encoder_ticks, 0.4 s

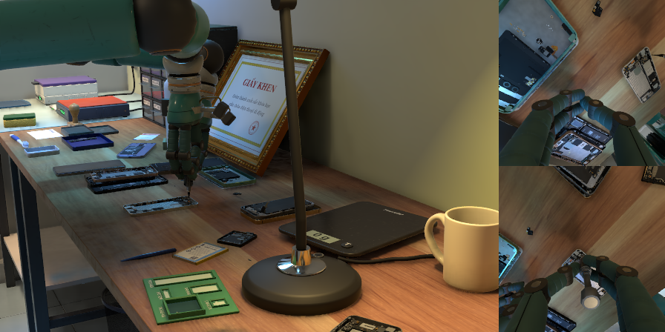R joints 113 54 -84 100 93 -80 -154, 513 -100 73, 1 0 -100, -72 -69 0, 4, tips 0 -10 145, 12 10 146, -12 12 146. L joints 105 33 -73 58 -79 91 -91, 563 42 38, -28 -12 -95, -70 -65 29, 0, tips 0 6 145, 12 -4 146, -12 -3 146. Torso joints 382. Base. Camera 71 -1256 391, 43 87 -25, 90 -45 -2
3329,2662,1091,3180,3108,1139,298,4,0,-10,145,12,10,146,-12,12,146,3246,2428,1216,2711,1153,3083,1012,0,0,6,145,12,-4,146,-12,-3,146,382,0,0,2048

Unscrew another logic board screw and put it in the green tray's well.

3335,2666,1087,3184,3113,1138,773,0,0,7,136,12,1,142,-12,-5,138,3246,2429,1216,2712,1153,3083,1012,0,0,4,144,12,-2,145,-12,-2,146,381,0,0,2048
